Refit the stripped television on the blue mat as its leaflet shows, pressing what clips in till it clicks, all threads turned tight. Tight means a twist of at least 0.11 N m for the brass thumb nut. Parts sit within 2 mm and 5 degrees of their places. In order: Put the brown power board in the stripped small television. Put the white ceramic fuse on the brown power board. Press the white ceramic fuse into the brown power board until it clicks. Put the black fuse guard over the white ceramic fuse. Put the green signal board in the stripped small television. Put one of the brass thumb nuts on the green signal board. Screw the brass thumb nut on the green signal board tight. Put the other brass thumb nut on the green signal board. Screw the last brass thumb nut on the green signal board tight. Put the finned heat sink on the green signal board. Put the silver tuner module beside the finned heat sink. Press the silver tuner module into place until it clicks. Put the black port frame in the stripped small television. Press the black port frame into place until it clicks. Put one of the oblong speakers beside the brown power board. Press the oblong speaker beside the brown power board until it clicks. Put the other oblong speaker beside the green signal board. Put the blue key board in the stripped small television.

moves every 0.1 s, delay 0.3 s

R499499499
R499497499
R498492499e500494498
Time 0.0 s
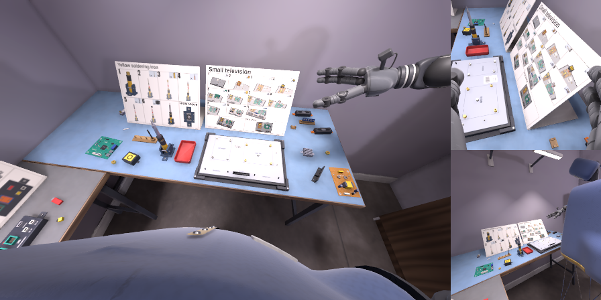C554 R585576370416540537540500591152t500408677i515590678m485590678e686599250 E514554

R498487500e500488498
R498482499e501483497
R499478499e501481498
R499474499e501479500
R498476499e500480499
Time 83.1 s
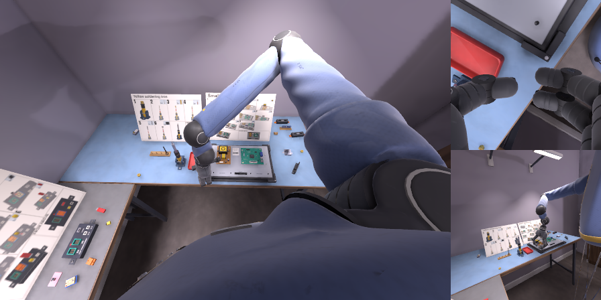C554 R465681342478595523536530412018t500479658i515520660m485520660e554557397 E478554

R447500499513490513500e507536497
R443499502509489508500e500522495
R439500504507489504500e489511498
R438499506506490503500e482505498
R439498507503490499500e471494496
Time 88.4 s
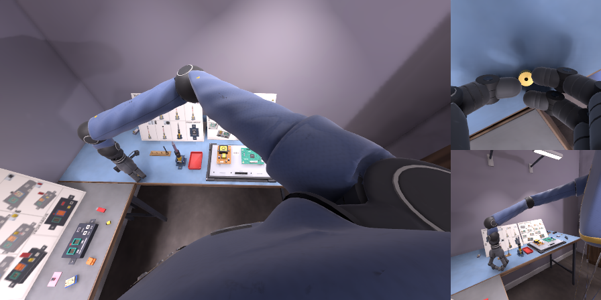C554 R376697347500600500580500440006t500483658i515516660m485507659e474573371 E478554

hold
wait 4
R500494499
R501488499
R502481498
R505475497e503483505
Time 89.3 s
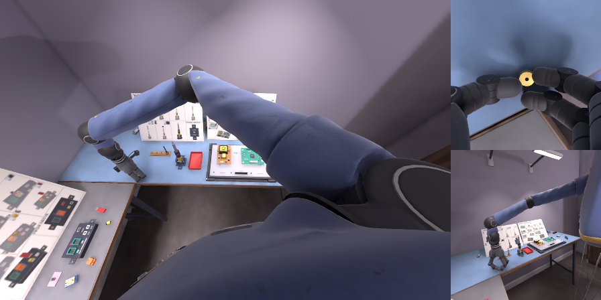C554 R376697347500600500580500440004t500484658i515516660m485505658e474573371 E478554

R516470495e506464509
R529468493500501500500e514449514
R545474491e528460520
R557482490499501499500e539480524
R562489492499502499500e545491524
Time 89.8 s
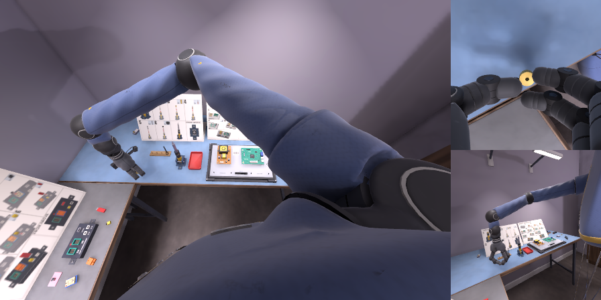C554 R381685345500600501580501440004t500484658i515516661m485505658e477563374 E478554

R563497491
R564499492499501499500
R563499493499502499500
R563500495
R564500497499502498500t500505498i500492496
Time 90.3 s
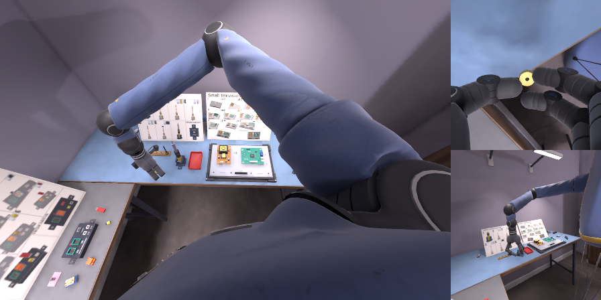C554 R413678340499600501579501438004t500484658i515516661m485505658e497549386 E478554

R564500501500502498500e552495513
R563500504500502499500e554495510
R562500507499502499500e562497509
R562500511499502499500
R561498515
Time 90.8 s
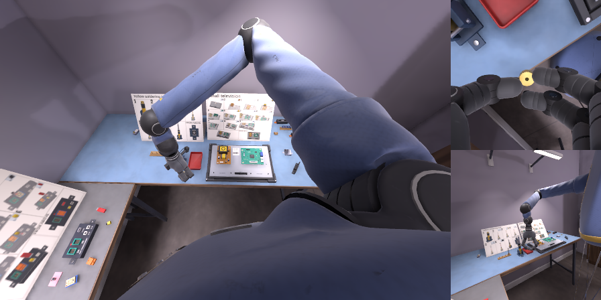C554 R448679340499600501576501435004t500484659i515516661m485505658e525550394 E478554

R560500515500501499500
R559499517500502499500e571494495
R559499520500502499500
R558499521
R558500521500501499500
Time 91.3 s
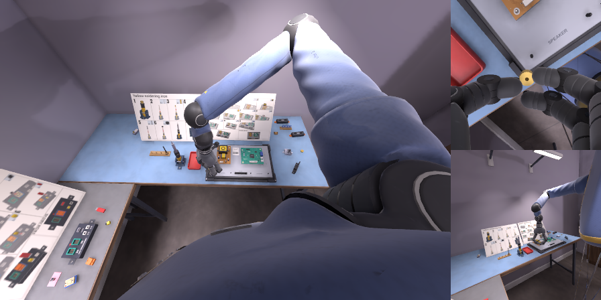C554 R482678347499600500574501433004t500484659i515516661m485505658e562548397 E478554

R554500520500502499500e571498477
R550502517
R540504513e555510476
R530507509e539511481
R516513504
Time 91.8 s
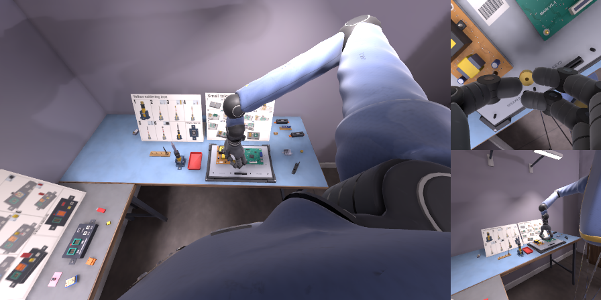C554 R514679359499600500572500431004t500484659i515516661m485505658e603545387 E478554

R503514501
R498508499
R499502498
hold
hold
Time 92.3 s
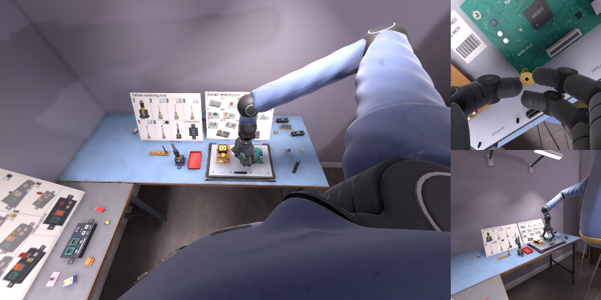C554 R524684363500600500572500431004t500484659i515516661m485505658e619549380 E478554

hold
hold
hold
R498498499
hold
hold
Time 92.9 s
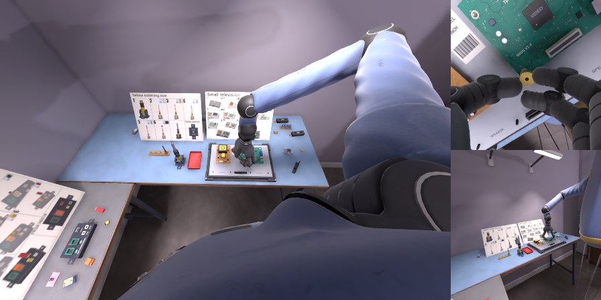C554 R525684363500600500572500431004t500484659i515516661m485505658e618550380 E478554

hold
R500500499
R499502500498500500500
R499503500498499501500
R499504500499499501500
R500504498
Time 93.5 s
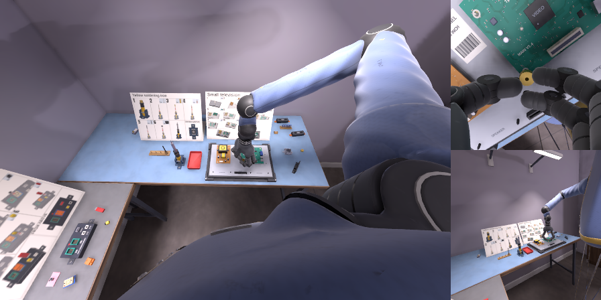C554 R524684363500600500572500431004t500484659i515516661m485505658e618550380 E478554

R499503498
R499498499
hold
hold
hold
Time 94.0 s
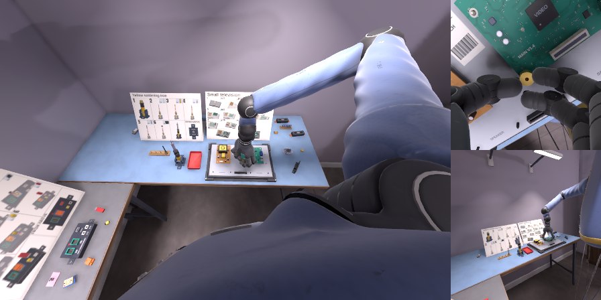C554 R524686363500600498573499431004t500484659i515516660m485505658e619551380 E478554

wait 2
R499499499500519499500
R498499500500537499500
R498500501500543500500e507504496
R499500501501543500500
R499500501501543499500
R500500501500543500500e506505495
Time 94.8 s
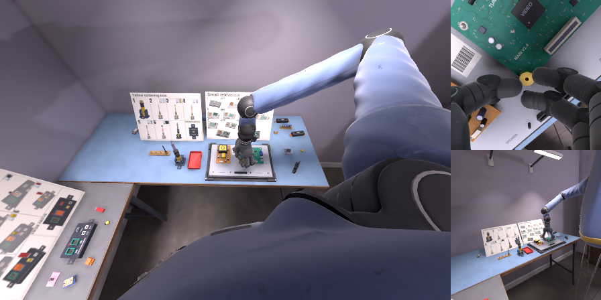C554 R524686363499600498551498414004t500484659i515516661m485505658e620552380 E478554

R500501501500544500500
R500501501500543500500
R501500501500543500500e507506495
R501500500500540500500
R500500499500525500500
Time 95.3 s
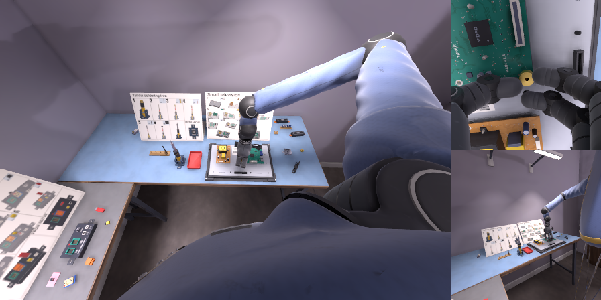C554 R524686365498600499470499405004t500484659i515516660m485505658e622554379 E478554

hold
hold
hold
R499499499500500500500
hold
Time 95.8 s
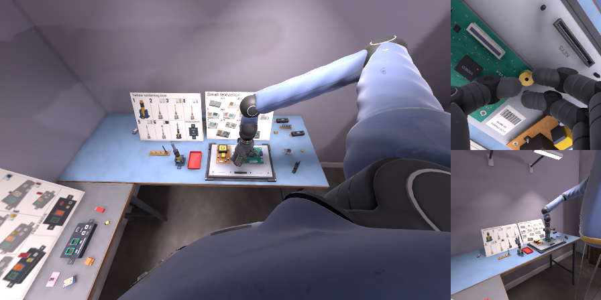C554 R524686366497600500424498435004t500484659i515516660m485505658e624556377 E478554

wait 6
Rt500504498i500494497m500499500
Rt500501499i500498499
Rt500499500i500501500m500501500
Rt500497500i500503500m500503500
Rt500496500i500504500m500505500
R500498499t500497500i500503500m500506500
Rt500499500i500499500m500508502
Rt500501500m500507502
Rm500505502
Rm500503501
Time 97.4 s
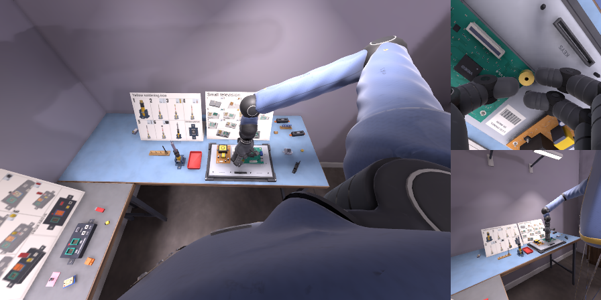C554 R525686366497600500424498435012t500480659i515519660m485509658e624556377 E478554

hold
R499500498500498500500
R499500498500491500500
R499498498500475499500
R500495497500460499500e498496501
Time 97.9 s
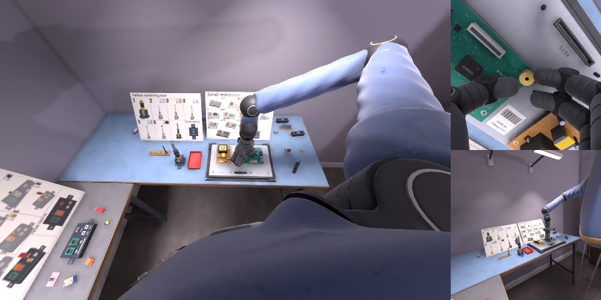C554 R525686366497600500424498435013t500481659i515517660m485516660e624556377 E478554

R500496497500454499500e498494502
R500498498500453499500
R500499499501453500500
R501499499501453500500e500494501
R501499499500453499500
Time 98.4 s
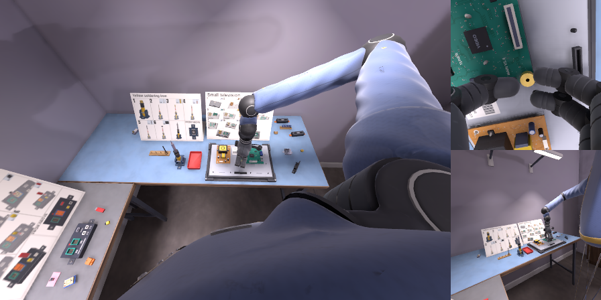C554 R525686365499600499478499402013t500481659i515517660m485516660e622555378 E478554

R498499499500454500500
R497499498500454500500
R498499497500453500500
R498498497500453500500
R499498497500453501500e500492501
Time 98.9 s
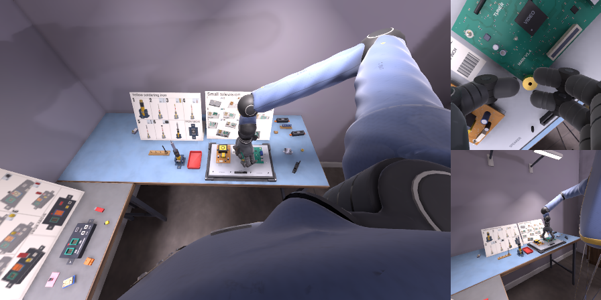C554 R525685365500600500563500423014t500481659i515518660m485516660e620552379 E478554

R499499497500453501500
R499498497500453500500
R500499496500453500500e501498500
R501499497500454500500
R501499498500453501500e504496498
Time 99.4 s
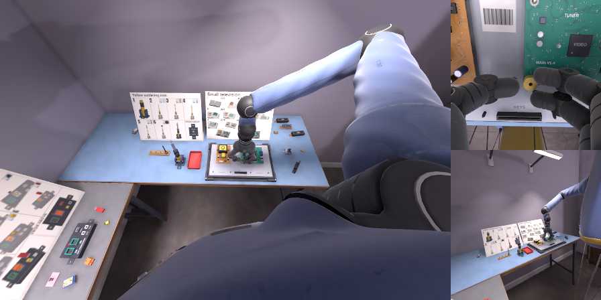C554 R524685364500600500600500503014t500481659i515518660m485516660e618550381 E478554

R501499497500453501500
R501499498500454500500
R501502498500455500500e502500499
R501503498500463500500
R500501499500480500500
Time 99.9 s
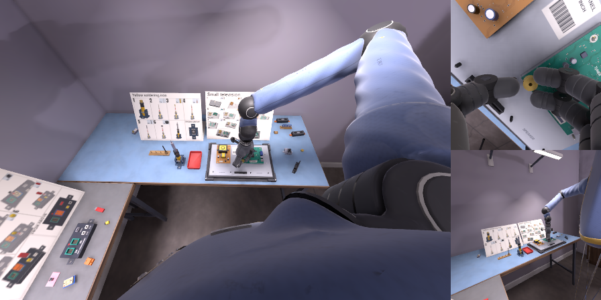C554 R525686363500600501559500581014t500481659i515518660m485516660e618548381 E478554

hold
hold
Rt500503500i500497500
Rt500506500i500495500
Ri500495500
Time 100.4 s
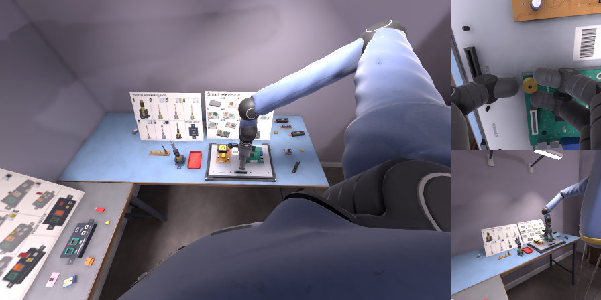C554 R525687363500600500518500598014t500481659i515518660m485516660e617548381 E478554

R500499498t500504499i500495499
Rt500499499i500494499
hold
Ri500494499
Rt500501500i500498499m500499500
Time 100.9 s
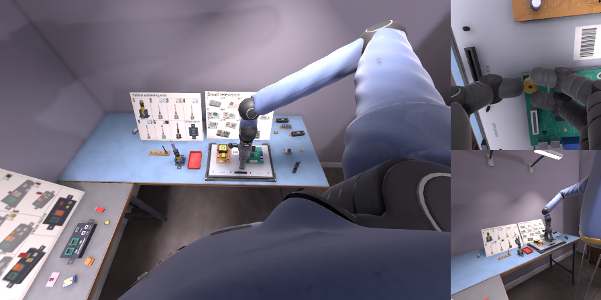C554 R525687363500600500519500598006t500486659i515513661m485516660e618548381 E478554

Rt500503499i500497498m500497499
Rt500505498i500496497m500496498
R500499498500501500500
R499499498500509500500t500504498i500495497m500496498
R499499498500521500500e501501500
R498499498500533500500
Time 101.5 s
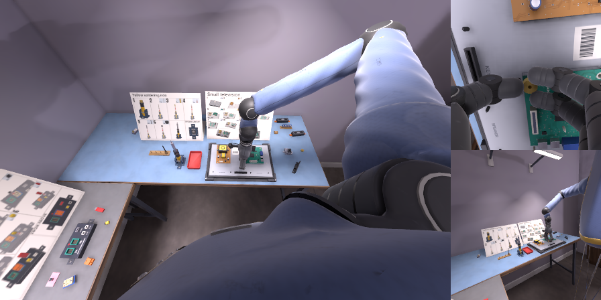C554 R525687363500600500519500598005t500487658i515511660m485516660e618548381 E478554

R498499499500542499500i500496498
R498499499500546499500
R498499499501547500500e503504499
R499499499501548500500
R499499499500547500500
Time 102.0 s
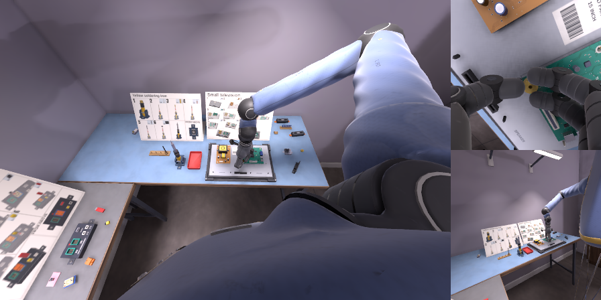C554 R525687363500600500562500579003t500487658i515510660m485515659e617549381 E478554

R499499499500547500500t500504498e504503499
R499499499501548499500
R500499499501547499500i500496499
R500499499500547500500
R500499499500547500500e506503497
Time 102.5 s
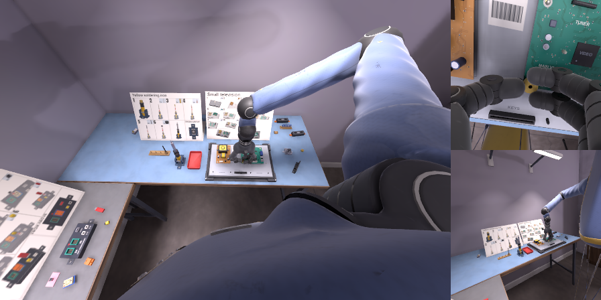C554 R524687364500600500600500500003t500487657i515510660m485515659e618550380 E478554

R500499499500547499500t500502499i500498499m500498499
R500499498501547499500
R500499498501548500500e508505496
R500500498500548500500
R500499498500547499500
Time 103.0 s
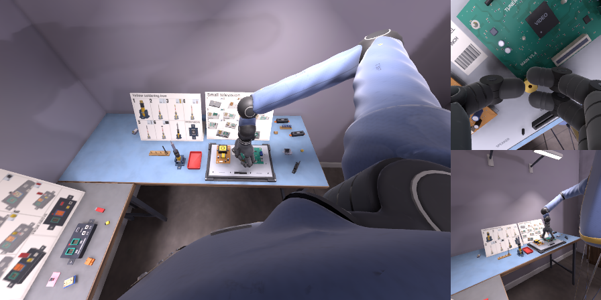C554 R525687365500600499562499422002t500488658i515510660m485514659e619553380 E478554

R500499498501547499500e504504498
R500500498501547500500
R500500498500547500500i500499500m500499500e507504496
R500499497500548499500
R500499497500548499500
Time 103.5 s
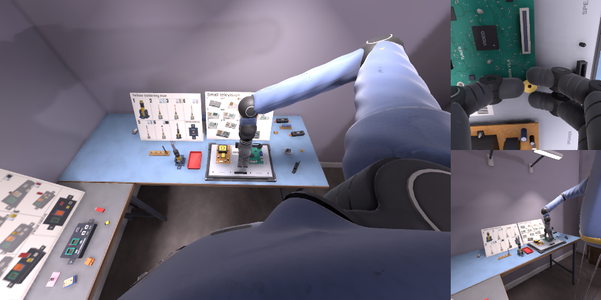C554 R526687365500600500476500403003t500487658i515510659m485514659e621555378 E478554

R500500497500547500500e505503496
R500500497501547500500
R499500497501547499500
R499500497500547499500
R499500497500547500500e505503497
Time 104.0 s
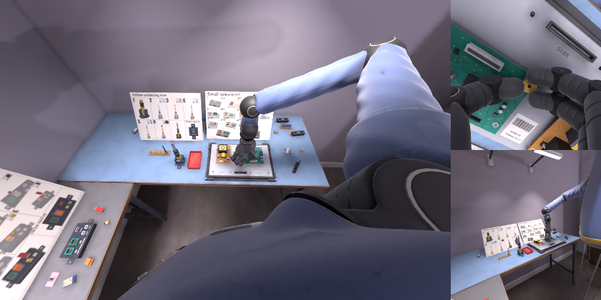C554 R527686364500600499409499459003t500487658i515510660m485514659e624556377 E478554

R499500496500547500500
R498500497500546500500
R498500497500545500500e504503498
R498500497500545500500
R498500497500545499500
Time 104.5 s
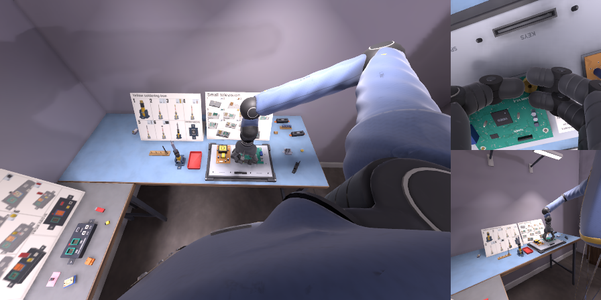C554 R527687364500600500411500546003t500487658i515510660m485514659e625559377 E478554

R498500497500536499500
R499500498500519500500
hold
hold
R500497498500497500500t500502499i500499500e501496499
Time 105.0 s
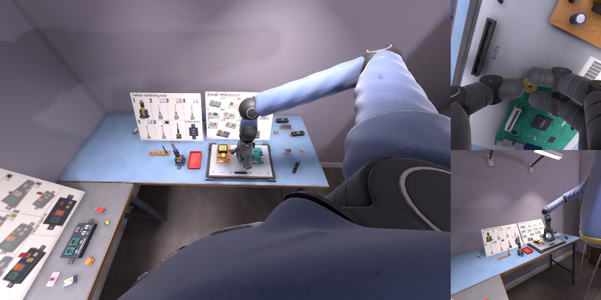C554 R526687363500600500473500596003t500487658i515510660m485515659e624561377 E478554

R500495498500491500500t500501500m500499500
R500495499500475500500t500499500i500500499m500500499
R501497500500461500500t500497500i500502499m500502499
R501498500500455500500t500495500i500504500m500504500e504497498
R500499500500454500500
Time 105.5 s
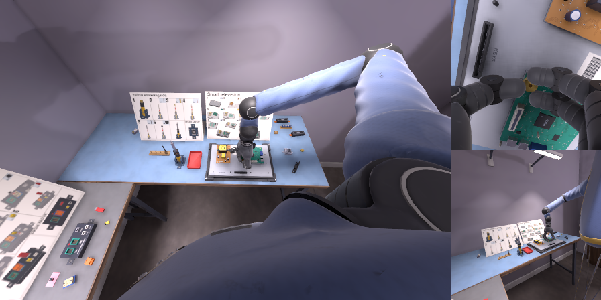C554 R526686363500600500471500596002t500488657i515510660m485515660e624560377 E478554

R500499501500453500500t500497501i500505501m500501501e502496499
R500499501499453500500t500498501m500499501
R500498501499454500500e502497499
R500498500500454500500
R499498500500453501500e501495499
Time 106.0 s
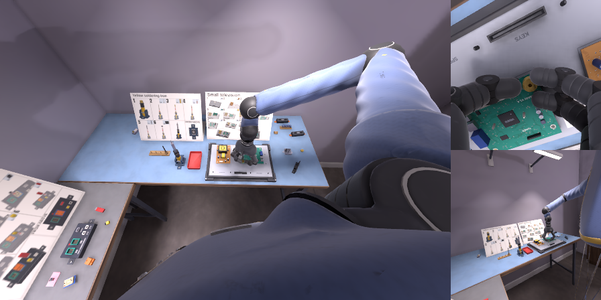C554 R527686363500600500410500543011t500483658i515514660m485518659e625559377 E478554

R499499501500454501500
R498499501500454500500
R498499500500454500500e499498501
R498498500500453500500
R498498500500453500500e498497501
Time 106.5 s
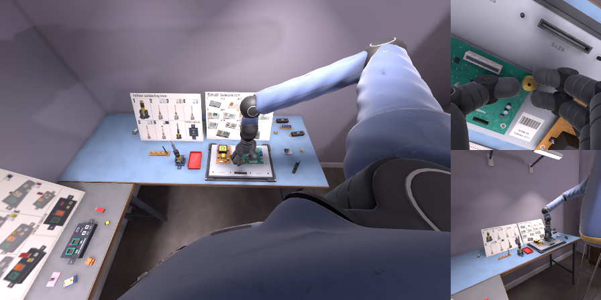C554 R527686364500600499410499455012t500482658i515517660m485517660e624557377 E478554

R497499499500454501500
R497499499500454501500e499496500
R498499499500454500500
R498498499500454500500
R498499498500453500500e498497501
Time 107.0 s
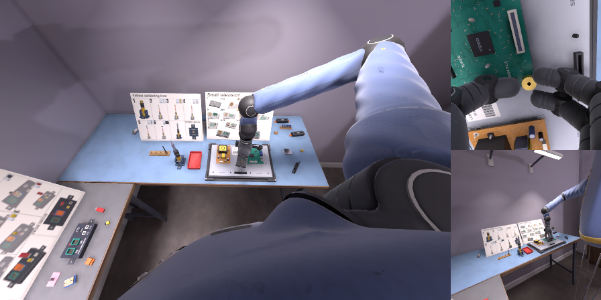C554 R526686365500600499479499402012t500482658i515517660m485517660e622555378 E478554

R498498498500453500500
R497498498500454501500
R498499497500454501500
R499499496500454500500
R499499496500453500500e498494501
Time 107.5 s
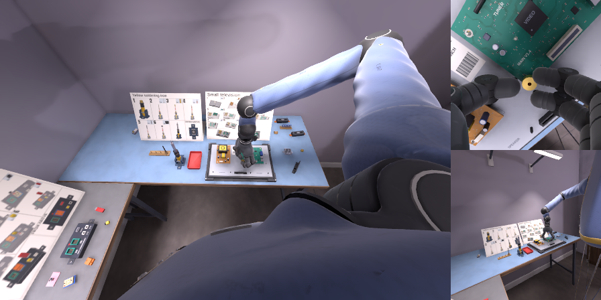C554 R525686365501600500564499423012t500482658i515517660m485517660e619553380 E478554

R499499497500453500500
R499498497500454500500
R500498497500454501500e504496499
R501499497500454501500
R501499497500454500500
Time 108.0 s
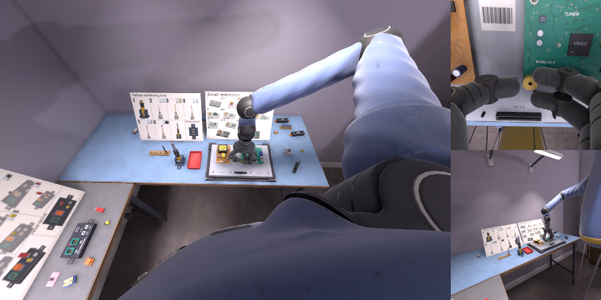C554 R524686364500600500600500503012t500482658i515517660m485517660e618551381 E478554

R501499497500454500500e502497499
R501501498499455500500
R501502499500456500500
R500502499500469500500e503499499
R500500499500488500500
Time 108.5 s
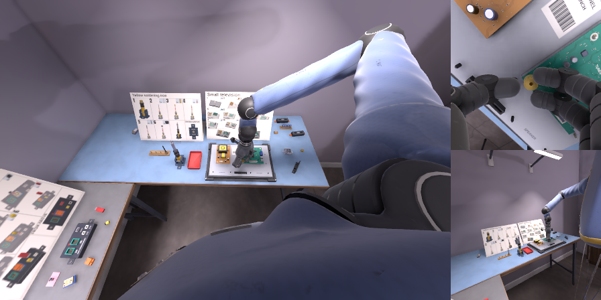C554 R525686363500600501560500580013t500482658i515517661m485517660e618549381 E478554

R499499499500498500500
hold
hold
hold
R500499498
